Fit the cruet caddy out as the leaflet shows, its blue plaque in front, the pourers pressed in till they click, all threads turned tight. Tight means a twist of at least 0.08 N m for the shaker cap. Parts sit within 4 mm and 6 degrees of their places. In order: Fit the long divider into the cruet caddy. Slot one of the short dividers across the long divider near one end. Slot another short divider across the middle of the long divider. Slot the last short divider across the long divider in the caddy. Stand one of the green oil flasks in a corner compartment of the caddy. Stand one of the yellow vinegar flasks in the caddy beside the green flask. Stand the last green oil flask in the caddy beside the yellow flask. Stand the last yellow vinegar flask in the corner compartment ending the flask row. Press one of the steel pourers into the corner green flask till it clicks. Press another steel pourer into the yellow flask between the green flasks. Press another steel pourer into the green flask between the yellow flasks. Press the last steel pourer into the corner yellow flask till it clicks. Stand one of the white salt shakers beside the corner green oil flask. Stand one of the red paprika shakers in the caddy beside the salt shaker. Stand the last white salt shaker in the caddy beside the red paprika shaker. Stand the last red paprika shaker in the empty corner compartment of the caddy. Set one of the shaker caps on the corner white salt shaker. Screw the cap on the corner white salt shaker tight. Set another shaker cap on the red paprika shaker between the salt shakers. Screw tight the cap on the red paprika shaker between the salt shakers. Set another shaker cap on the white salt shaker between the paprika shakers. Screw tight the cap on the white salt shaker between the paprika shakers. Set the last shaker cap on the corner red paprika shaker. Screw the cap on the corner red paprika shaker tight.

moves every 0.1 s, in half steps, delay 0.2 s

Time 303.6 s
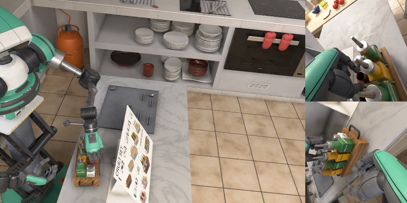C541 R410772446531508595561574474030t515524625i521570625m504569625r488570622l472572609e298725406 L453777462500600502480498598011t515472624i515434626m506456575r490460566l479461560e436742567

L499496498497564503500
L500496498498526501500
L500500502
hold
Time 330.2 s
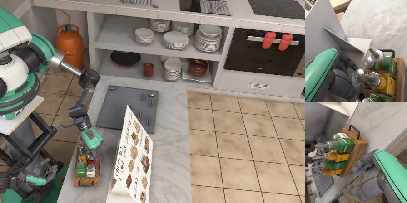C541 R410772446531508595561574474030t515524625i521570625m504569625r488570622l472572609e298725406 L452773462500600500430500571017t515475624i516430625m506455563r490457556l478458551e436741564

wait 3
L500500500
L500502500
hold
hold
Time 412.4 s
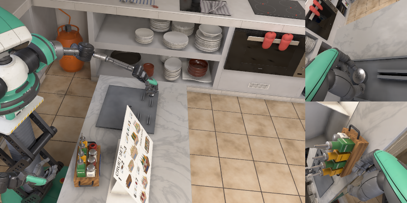C541 R410772446531508595561574474030t515524625i521570625m504569625r488570622l472572609e298725406 L526801616500600500410500456018t515476624i515429626m507456574r490460566l478461560e422731617

Lt501486497m500500497r500500497l501500497
Lm500500497
Li502514497m500500497r500500497
Lm500500497r500500497l500500498
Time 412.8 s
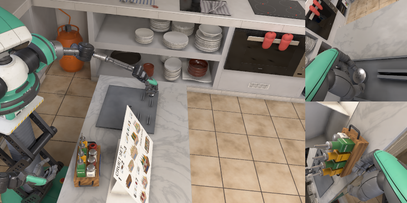C541 R410772446531508595561574474030t515524625i521570625m504569625r488570622l472572609e298725406 L526801616500600500410500456016t515475624i515431625m507456570r491460562l479461556e422731617

L500480498500502500500
L499444496500506500500m500500497r499499498l500499498
L496408491500512500500t500489497i501512497m500500497
L487392478500518500500t500490498i501510498r499499499l500499499
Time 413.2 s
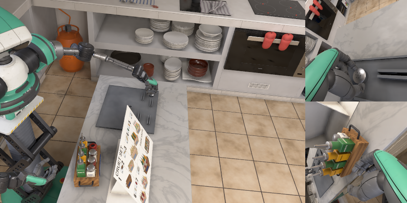C541 R410772446531508595561574474030t515524625i521570625m504569625r488570622l472572609e298725406 L526800616500600500410500456016t515475624i515431625m507456567r491460559l479461553e422730617

L478392462500520500500t500489497i501512497m500499498r500499499l500499499
L468400443500522502500t501487497i502513497
L462414429500522502500t501486497i502514497r500499499l500499499
L455430415498522501500r500499499
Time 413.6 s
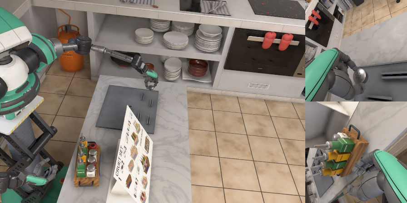C541 R410772446531508595561574474030t515524625i521570625m504569625r488570622l472572609e298725406 L523781612500600500406500466017t515475624i515431625m507456563r490459557l479459552e418723624

L448444407498522501500r500498499
L445454403500522502500
L444460400500522502500
L444464398498522501500
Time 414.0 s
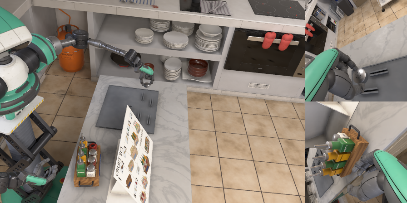C541 R410772446531508595561574474030t515524625i521570625m504569625r488570622l472572609e298725406 L515766596500600500402500480017t515475624i515431626m507455563r490458556l478458551e413716629

L444464398498522501500
L444464398498520501500
L444462398500520502500e517504488
L444462398500522502500
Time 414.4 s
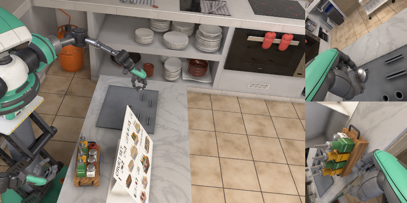C541 R410772446531508595561574474030t515524625i521570625m504569625r488570622l472572609e298725406 L503759576500600500400500495017t515475624i515431626m507455563r490457556l478458551e413715630

L444464400500522502500
L444466400500522502500
L446464401498522500500
L446462399498522500500
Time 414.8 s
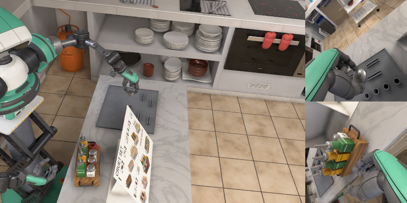C541 R410772446531508595561574474030t515524625i521570625m504569625r488570622l472572609e298725406 L492752556499600500400499510017t515475624i515431626m507455563r490457556l478458551e417717626

L444464400500520502500
L444464400500520502500t501489497i501512497
L444464400500522500500t501488497i502513497e551510434
L446464401500522500500t501487497i502514497
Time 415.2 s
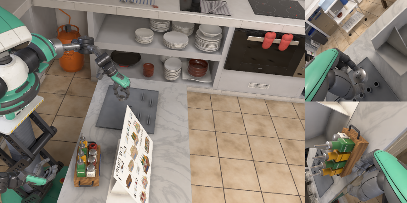C541 R410772446531508595561574474030t515524625i521570625m504569625r488570622l472572609e298725406 L481744536499600500403500524017t515475624i515431626m507455563r490457556l478458551e425721618

L444464400500522500500
L444464398500522502500i502514496
L444474398500522502500
L444488398498520501500t501489497i502511497
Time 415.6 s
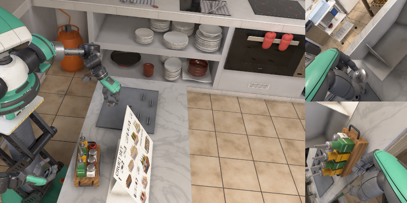C541 R410772446531508595561574474030t515524625i521570625m504569625r488570622l472572609e298725406 L469737516499600500408499538017t515475624i515431626m507455563r490457556l478458551e435723603

L447518405498520500500t501493499i501507499
L452552417500522500500t501495499i501505499m500500501r499500501
L462582435500522500500t500494499i500506499l500500501e496532472
L473602457498522501500t500492498i501508498e486540499
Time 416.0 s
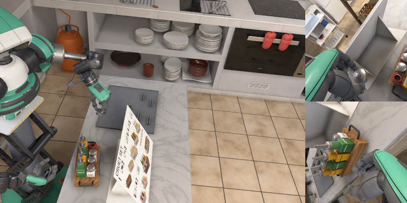C541 R410772446531508595561574474030t515524625i521570625m504569625r488570622l472572609e298725406 L458735496499600500414499551017t516475624i515431625m507455563r490457556l478458551e441725586

L484612473498520501500t500490498i501510498e480544516
L491618486498520501500t500489498i501511498m500500499r500500499l500500499
L496610493498518500500t501488497i502512497
L498596500498514500500t501486497i502514497
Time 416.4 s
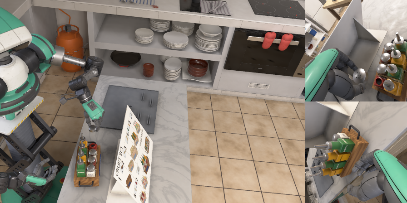C541 R410772446531508595561574474030t515524625i521570625m504569625r488570622l472572609e298725406 L452754486498600500423498563017t516476624i515431625m507455564r489457557l478458552e440732583

L500568502500508500500
L500534502
Li502514496
L500500500498500500500t500491498i501510498
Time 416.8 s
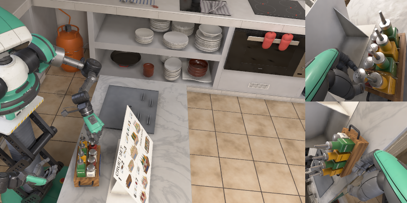C541 R410772446531508595561574474030t515524625i521570625m504569625r488570622l472572609e298725406 L451773485498600500429498571017t516475624i515431626m507455563r490457556l478458551e435739586

Lt500495499i501506499
Lm500500501r500500501l501500501
Lm500500502
L500502500
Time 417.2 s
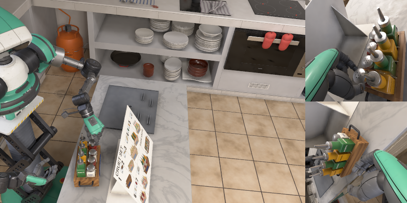C541 R410772446531508595561574474030t515524625i521570625m504569625r488570622l472572609e298725406 L451774485498600500430499571017t516475624i515431626m507455563r490457556l478458551e435740587

L500506500
L500508502
L500508502
L500508502
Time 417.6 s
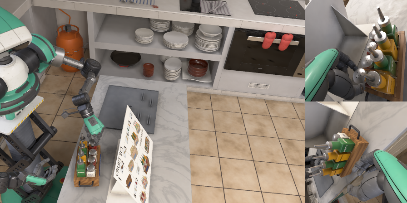C541 R410772446531508595561574474030t515524625i521570625m504569625r488570622l472572609e298725406 L451775485498600500430499571018t516476624i515431626m507455565r490457557l478458552e435740587

L498508500
L498510500
L500510500
L500508502
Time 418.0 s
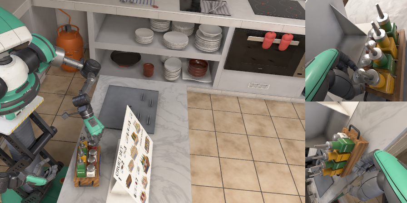C541 R410772446531508595561574474030t515524625i521570625m504569625r488570622l472572609e298725406 L451776485498600500430499571018t516476624i515431626m507455565r490457557l478458552e434740587

L500506502
L500506500
L500508500
hold
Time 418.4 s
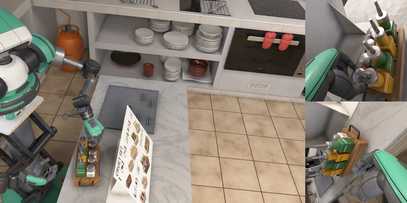C541 R410772446531508595561574474030t515524625i521570625m504569625r488570622l472572609e298725406 L451778485498600500430499571018t516476624i515431626m507455565r490457557l478458552e434741588

Lr500500501l501501501
L500500500t500491498i501509498r501500500
Lm500500499r500500499l500500499
hold
hold
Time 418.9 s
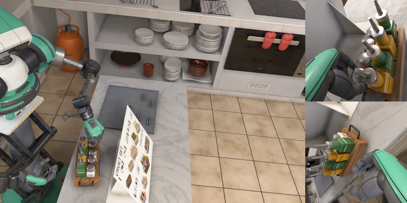C541 R410772446531508595561574474030t515524625i521570625m504569625r488570622l472572609e298725406 L451779485498600500430499571017t515475624i515431626m507455565r490457558l479459552e434741588

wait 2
L498500500t500495499i501505499
L498498500t500499500i500501500
Lt500501500i500499500
Lt500502500i500499500
Lt500502500i500498500
Lt500503500i500498500
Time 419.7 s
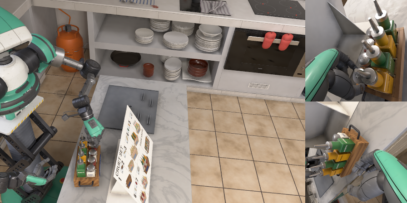C541 R410772446531508595561574474030t515524625i521570625m504569625r488570622l472572609e298725406 L451779485498600500430499571019t515477624i514429626m507455564r490458556l478459551e434741588

Li500497500
Lm500501502r500501502l500501501
Lt500501500m500501505l500501503
Lt500501500m500500506r500502506
Lm500500506r500501504l501501505
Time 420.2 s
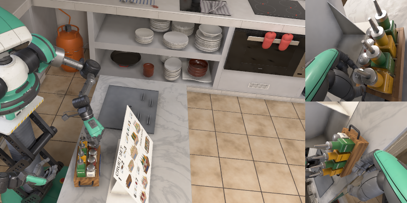C541 R410772446531508595561574474030t515524625i521570625m504569625r488570622l472572609e298725406 L451779485498600500430499571024t515480624i514426626m507455564r490458557l478459551e434741587

Lm500500505
L500498500m500501504r500500502l500500503
L500496500m499500502r500500502l500500502
L500488500500500498500r500500502
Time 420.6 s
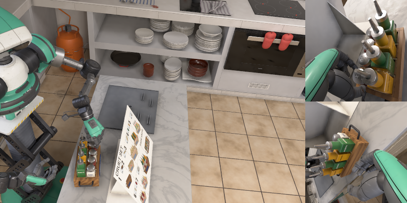C541 R410772446531508595561574474030t515524625i521570625m504569625r488570622l472572609e298725406 L451779485498600500430499571024t515480624i515425626m507456572r490459562l478460556e434741587

L499470496m500500501r500500502l501500501
L498464493501496496500t500495500i500506500r500500502l501501502
L497476495500486498500r500500502
L498492500500482498500i500506500l500500501
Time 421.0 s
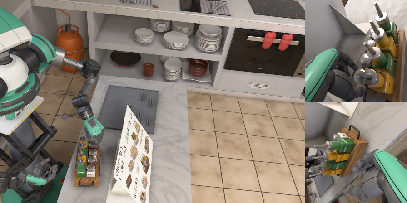C541 R410772446531508595561574474030t515524625i521570625m504569625r488570622l472572609e298725406 L451776484499600500430499571024t515480624i515425626m506456574r490460564l478460558e434741587

L500500500500488500500t500499500
L500500500t500495499i501508498m500500499r500500499l500500499
Lt500501500i500502499m499500500r500501500
Lt500496499i500505499m500500499r500500499
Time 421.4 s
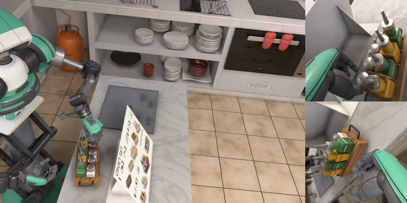C541 R410772446531508595561574474030t515524625i521570625m504569625r488570622l472572609e298725406 L451773484500600500424500564016t515476624i515432626m507457574r490460566l479461560e435741584

Lt500501501i500498501m500500501r500500501
Lt500499500i500499500
Lt500493499i501506499m500500499r500500499l500499499
L500504500t500499500i499500500m500499500r500499500l500500501
L500516500t500495499i500505499m500500499r500500499l501500500
L500522500502520500500t500502501i499496501m500500501r500500501l501500501
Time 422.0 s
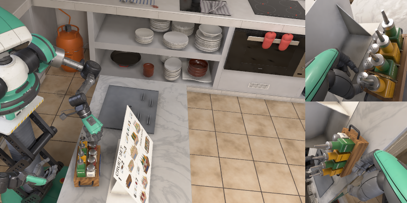C541 R410772446531508595561574474030t515524625i521570625m504569625r488570622l472572609e298725406 L451773484500600500423500564010t515472624i516436625m506457574r490460566l478461559e435741584

L498516501502564500500
L500506502500588500500
L501504502498574501500
L502504500498550501500t499501500
